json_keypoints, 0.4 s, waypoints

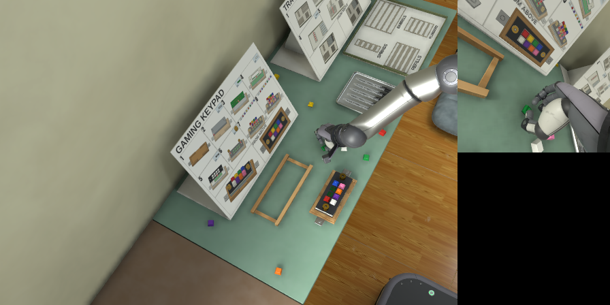R 563 -182 13, 0 0 -100, 88 -48 0, 6, tips 14 26 90, 15 53 91, 5 36 62, -8 34 55. Base. Camera 273 583 1312, 35 -40 -85, -84 -53 -10
{"arm": {"points": [562.9, -182.3, 132.8, 551.3, -176.1, 12.9, 574.1, -188.4, 12.8], "thumb": [14.2, 26.2, 90.4], "index": [14.9, 53.1, 91.4], "middle": [5.3, 36.3, 62.0], "ring": [-8.3, 34.0, 55.4]}, "base": [0.0, 0.0, 0.000]}

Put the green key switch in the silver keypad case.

{"arm": {"points": [562.3, -181.7, 130.4, 551.3, -175.8, 10.4, 572.9, -187.4, 10.4], "thumb": [14.2, 28.3, 90.4], "index": [14.9, 51.0, 91.3], "middle": [5.2, 36.2, 62.1], "ring": [-8.3, 34.0, 54.7]}, "base": [0.1, 0.1, 0.000]}
